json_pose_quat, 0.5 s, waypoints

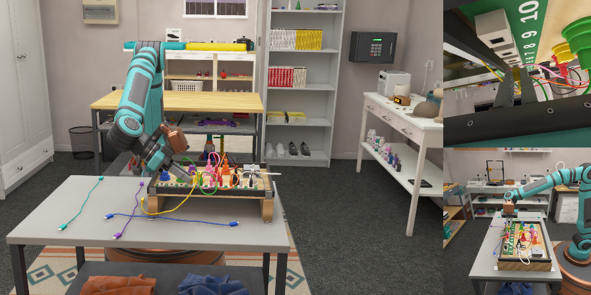R 573 445 113, -31 75 -59, -92 -39 -1, 12. Camera 1609 1023 568, -87 -40 -29, -42 91 2
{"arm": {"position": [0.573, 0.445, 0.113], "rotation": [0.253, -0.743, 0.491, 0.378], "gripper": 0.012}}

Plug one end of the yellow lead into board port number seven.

{"arm": {"position": [0.572, 0.446, 0.104], "rotation": [0.249, -0.745, 0.493, 0.373], "gripper": 0.001}}
